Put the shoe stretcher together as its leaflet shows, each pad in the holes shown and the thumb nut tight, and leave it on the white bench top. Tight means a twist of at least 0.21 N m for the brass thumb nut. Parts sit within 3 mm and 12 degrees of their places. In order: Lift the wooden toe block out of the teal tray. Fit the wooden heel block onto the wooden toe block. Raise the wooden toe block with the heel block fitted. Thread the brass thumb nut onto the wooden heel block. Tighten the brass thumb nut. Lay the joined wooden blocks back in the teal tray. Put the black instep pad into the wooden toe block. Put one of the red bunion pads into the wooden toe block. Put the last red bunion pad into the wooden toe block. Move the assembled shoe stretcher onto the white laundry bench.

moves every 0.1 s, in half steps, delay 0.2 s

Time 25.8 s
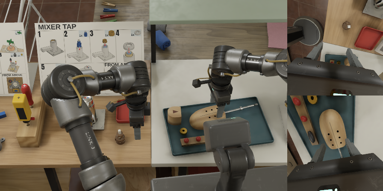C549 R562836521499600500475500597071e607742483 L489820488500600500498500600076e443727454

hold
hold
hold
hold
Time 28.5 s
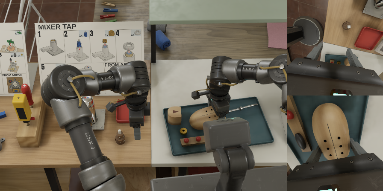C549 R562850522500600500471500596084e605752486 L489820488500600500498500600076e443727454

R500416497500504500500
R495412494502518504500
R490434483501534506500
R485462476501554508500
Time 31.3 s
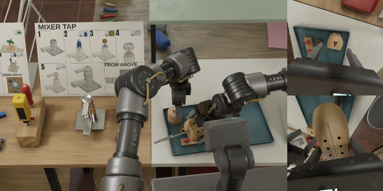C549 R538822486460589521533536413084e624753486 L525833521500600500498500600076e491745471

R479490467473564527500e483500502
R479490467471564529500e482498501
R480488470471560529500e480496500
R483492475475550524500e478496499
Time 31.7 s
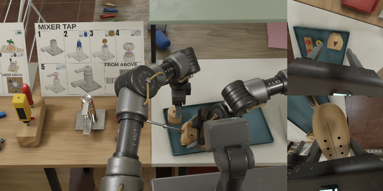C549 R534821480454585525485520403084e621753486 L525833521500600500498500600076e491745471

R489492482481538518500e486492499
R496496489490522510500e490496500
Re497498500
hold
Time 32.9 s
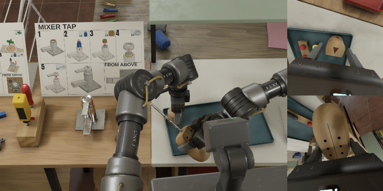C549 R531819476450582528452501412084e617752486 L525844521500600500498500600076e491751472

hold
hold
L500498500500500500460
L500498500500500500460
L500498497500500500460
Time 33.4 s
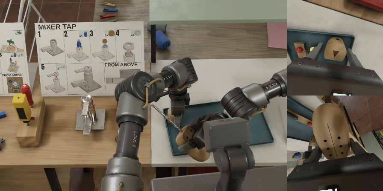C549 R531819476450582528452501412084e617752486 L525847521500600500498500600076e491754473

L500500497500500500460
L500500500500500500490
L500500500500500500490
L500500500500500500490
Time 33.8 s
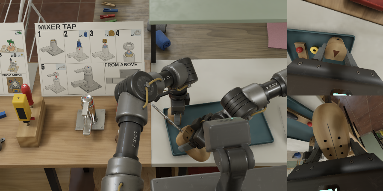C549 R531819476450582528452501412084e617753486 L525847521500600500498500600054e491754473

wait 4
R506498495 L500490500
R513498492 L500474500
R505498496 L501446498
R493498502 L500424497
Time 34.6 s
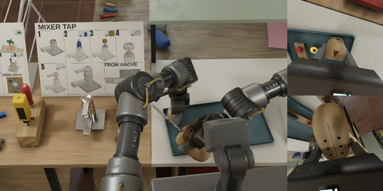C549 R531819475450582528452500412084e617752486 L525846521500600500498500600054e491754473

R489498504 L489406492502506504500e496428479
L472404484504510511500e493416472
R498498499 L452408474509518522500
L436410465511524528500
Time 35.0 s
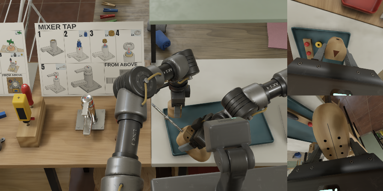C549 R531819476450582528452500412084e617753486 L524833521499600500500500600054e490744471

L425412460512528531500
L422412457511530533500
L419412458508530536500
L421410459507528538500
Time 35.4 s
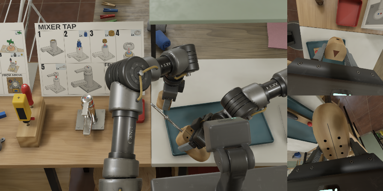C549 R531819476450582528452500412084e617753486 L513815515483598509515493599054e486726463

L424410458506526539500e502424437
L427412458504526538500e504426434
L445422457502522534500
L470440460503518527500
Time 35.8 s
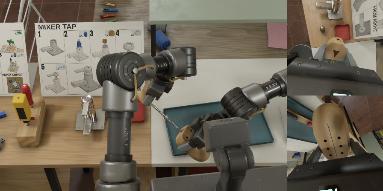C549 R531819476450582528452500412084e617753486 L497797507463591520536494593054e483710452

L501466468
L519486477500504507500
L518498489
hold
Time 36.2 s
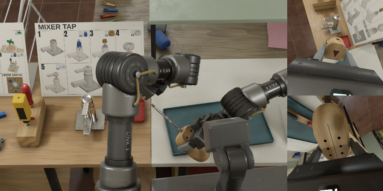C549 R531819476450582528452501412084e617753486 L490785499450582528549500587054e485700442

L501500498
hold
hold
hold
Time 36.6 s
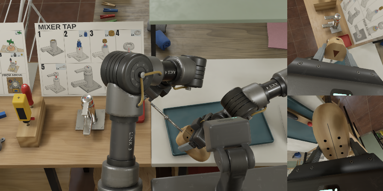C549 R531819476450582528452500412084e617753486 L492785497449582527549501587054e487700441

hold
L506502495
L512506491501500498500
L518512486503500500500e519496492
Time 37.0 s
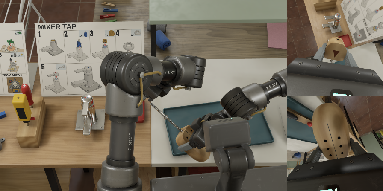C549 R531819476450582528452500412084e617753486 L492785497449582528549501587054e487700441

L519514484e531492485
L515510486e527494487
L512506491500498500500
hold
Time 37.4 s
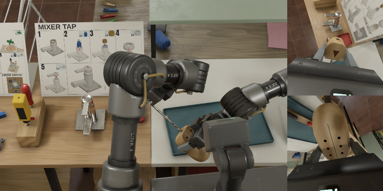C549 R530819476450582528452500412084e617753486 L495787495449581529548499587054e491699440

hold
hold
hold
hold
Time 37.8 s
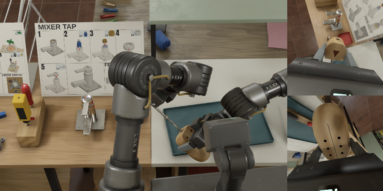C549 R531819476450582528452500412084e617753486 L497788494449581528548500588054e492699439

hold
hold
L502502497
L506504495
L509506494
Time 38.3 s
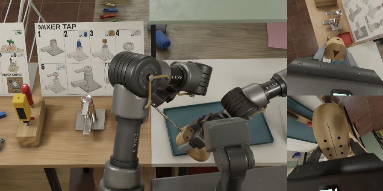C549 R531819476450582528452501412084e617753486 L497788494449581528548499588054e492699439

L511506496
L508504496
hold
hold
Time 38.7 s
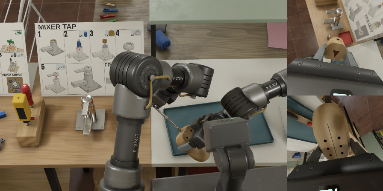C549 R531819476450582528452501412084e617753486 L498789493449581528548499588054e493700440

hold
hold
L509506494
L518514489
L532526481
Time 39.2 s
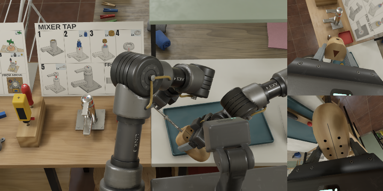C549 R531819476450582528452501412084e617753486 L499789493449581528548499588054e494700440

L538530479
L540530480
L533524482
L522518487
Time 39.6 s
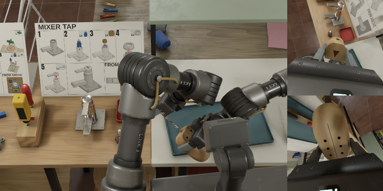C549 R531819476450582528452501412084e617753486 L505795490449581528548499588054e498702441

L512510491500500500522
hold
L501500498
hold
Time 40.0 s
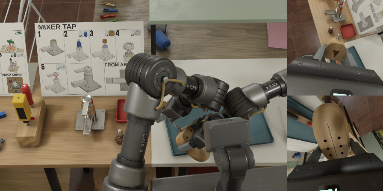C549 R531819476450582528452501412084e617753486 L509798487449581528548500588054e502704442

hold
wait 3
R512502494 L484482508
R526506489500502503500 L467464518
R543504492506502512500 L443442530e452468477
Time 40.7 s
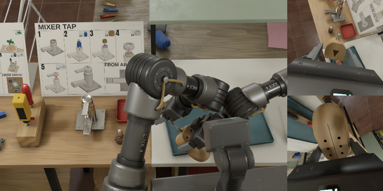C549 R531819476450582528452501412084e617753486 L509798487449581528548500588076e502704442

R550498500512500521500 L435434534500502497464e447468473
R544494508512498524500 L455456527498502496500
R530492513510500520500e576538489 L486488515495504496500
R519492514508500516500e559500484 L504510508494504495500
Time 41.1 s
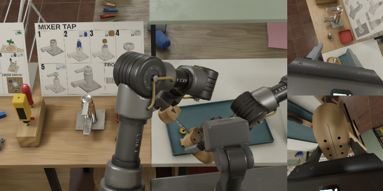C549 R538820475444577532451500413084e626757486 L499788493450582528548499588073e494699439

R514492511508500516500e557464477 L505514506494504495500
R512490507508498516500e555432469 L504514505495504494500
R512490507508498516500e542410464 L505512504495504494500
R516488509508498516500e523400462 L506512502495504494500
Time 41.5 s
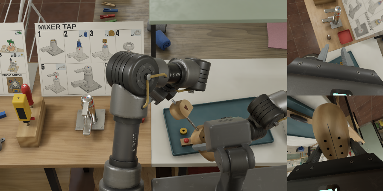C549 R543819477435567536451500413084e640758483 L498788495453584526550501586040e491699439

R525482523512500521500e539440464 L515526504492508491500
R535474533515502531500 L531550505486512485500
R544474538519502539500 L544570508480516480500
R554474538523500547500 L560586510476518475500
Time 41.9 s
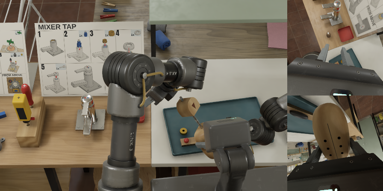C549 R545817479428557539452500412084e647742476 L500791496458588524553503584040e488701442

R567466544529500554500 L570600510474524471500
R567462544532502554500 L571610508473526465500e475578564
R555468536527504545500 L570614507475526464500e478586563
R533478522519502532500 L569608511479524467500e491588558
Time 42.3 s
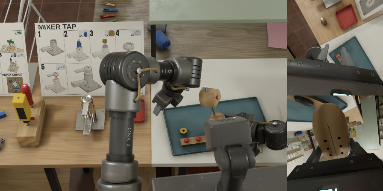C549 R555812487415527546452499412084e675773463 L511808498475596514564506576040e484711453

R516488512 L567596524486516475500e515584551
L562578531494510485500e531576538
L549554529498504493500e531564528
L533532519e523548519
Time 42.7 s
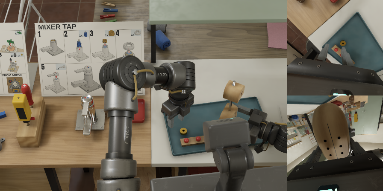C549 R564807493413501549451500413084e683786453 L524829501497600501576502565040e484728464

Le510524510
hold
hold
hold
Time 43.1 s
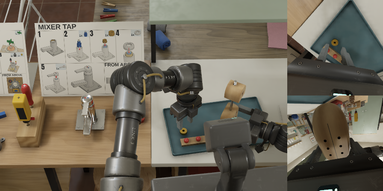C549 R564807493413500549451500413084e683786453 L532837505500600499578500563040e489738468

hold
L500500500
hold
R498498499
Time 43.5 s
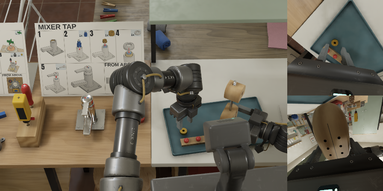C549 R564807492413501549451500413084e683786453 L532837505500600500578500563040e488738468

hold
R500498497
hold
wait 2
L498514499
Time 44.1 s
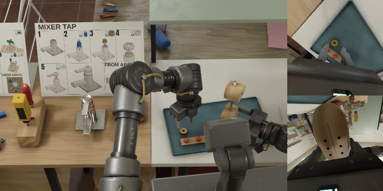C549 R564807492413501549451500413084e683786453 L532837505500600500577500563040e488738468

L497530498
L497550498
L497556500
L498546499e496544515
L498528499e494534511
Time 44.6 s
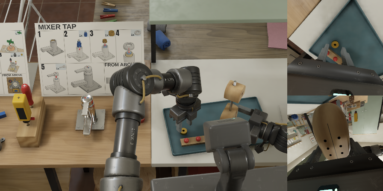C549 R564807492413501549451500413084e683786453 L531843505500600500577500563040e488742470

L498514499e495520506
hold
hold
L501498498
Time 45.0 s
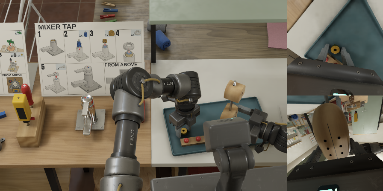C549 R564807492413501549451500413084e683786453 L531850505500600500577500563040e488748472

L501498498500500500460
hold
hold
hold
hold
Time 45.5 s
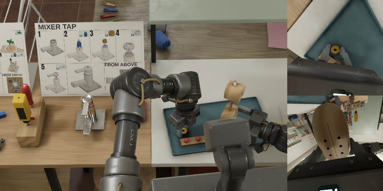C549 R564807492413501549451500413084e683786453 L531849505500600500577500563027e488748472

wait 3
L500480500
L498458499500498500500
L491426496500488500500
L482406487500474500500
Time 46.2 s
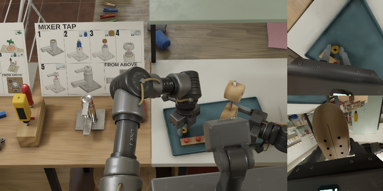C549 R564807492413501549451500413084e683786453 L531847505500600500577500563026e488748472

L468392479500452500500
R494498498 L456386472499432502500
R480498497 L448384469499422502500e439432465
R459498495 L449386467499420502500e443432460
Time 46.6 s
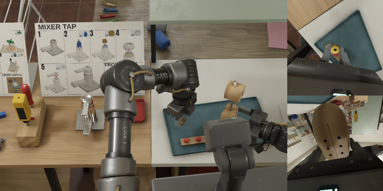C549 R564807492413500549451500413084e683786453 L527829502500600500560500580026e481737468

R432498492 L449386467500418500500e447430453
R410496490 L449384467498416499500e455424444
R400496488 L454382468497418500500e470416433
R400498488 L461380469497418500500e485418429
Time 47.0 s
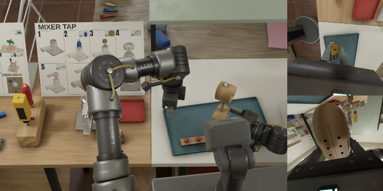C549 R554807491413500549451500413084e677789459 L517806496500600501509499600026e469723461

R401498486 L483378472499418502500e509418427
R405498487 L505374476500418500500e533420425
R420496490 L518372479499418502500e554426428
R443498493 L523376479499420502500e566438432
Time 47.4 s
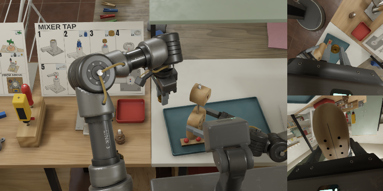C549 R534807489413501549451500413084e658797473 L511782491500600500455500589026e465707447

R470498497 L524376481500420500500e578444431
L529388481500426500500e591452431
L544420488500446500500e590472450
L558460496502468501500e580492480
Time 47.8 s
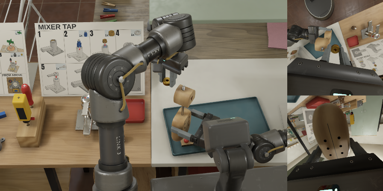C549 R524807488413501549451500413084e644801478 L515757487500600500414501552026e477694433

L558492503e559506501
R499500502 L545506506500496500500e538510509
L525506503e520506510
L510502500e506502505
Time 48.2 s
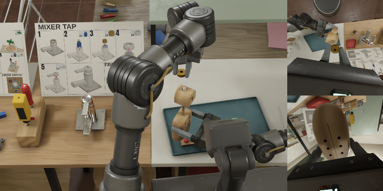C549 R524807488413500549451500413084e644801478 L526749486500600500406499533026e493691426

hold
R500498497 L498500499
hold
hold
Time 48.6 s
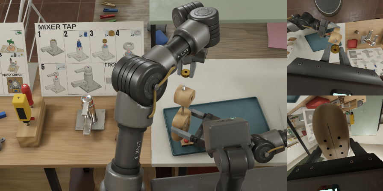C549 R524807488413501549451500413084e644801478 L528750486500600500406500533026e496692427

hold
hold
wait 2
L498514499
L498528499
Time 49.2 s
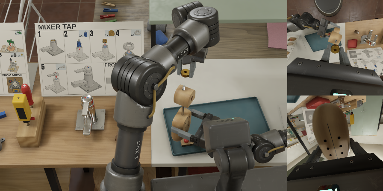C549 R524807488413501549451500413084e644801478 L528750486500600500406500533026e495692427

L497546500
L497550500498500499500
L498542499
L498524499
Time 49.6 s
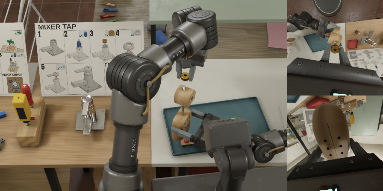C549 R524807488413501549451500413084e644801478 L528755486500600500406500533026e491693431

hold
L501502498
hold
hold
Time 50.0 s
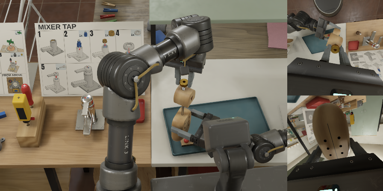C549 R524807488413501549451500413084e644801478 L527761487500600499406501533026e486695435

hold
L498502499
L500506497
L500510497
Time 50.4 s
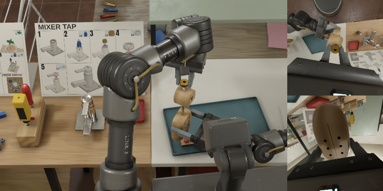C549 R524807488413501549451500413084e644801478 L527761487500600499406501533026e486695435

L501512498
L500512500
L500512500
L500510497
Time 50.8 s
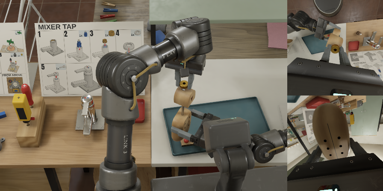C549 R524807488413501549451500413084e644801478 L527763486500600499406500533026e485696436

L500506497
hold
hold
R500498500 L501500498
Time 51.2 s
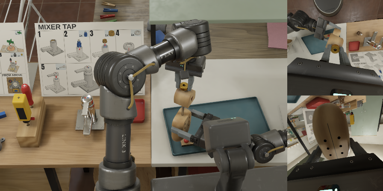C549 R524807488413501549451500413084e644801478 L527765486500600500406501533026e483697437

hold
L498500499
hold
hold
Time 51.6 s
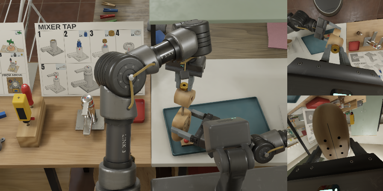C549 R524807488413500549451500413084e644801478 L527765486500600500406500533026e484697437

hold
R501498498 L501500498500546500500
L501502498500592500500
L500500497500618500500
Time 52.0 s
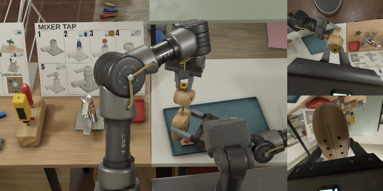C549 R524807488413501549451500413084e644801478 L527765487501600500406501535026e483697437

L500500497500620500500e510482473
L498500499500620500500
L498500499500622500500
L500500500500620500500
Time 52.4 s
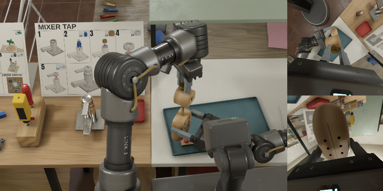C549 R524808488413501549451500413084e644801478 L527765486500600499459501591026e485694433

L500500500500620500500e503496492
L498500499500620500500e499502502
L498500499501620498500e496502502
L498502499500620500500e499502502
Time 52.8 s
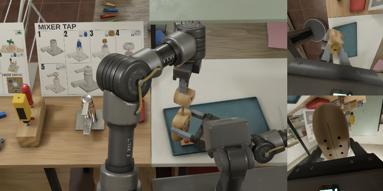C549 R524807488413501549451500413084e644801478 L527765486500600499540500592026e487692430

L500500500500620500500
L501500498500622500500e502500501
L501500498500620500500e499500502
L498502499500620500500e499502504
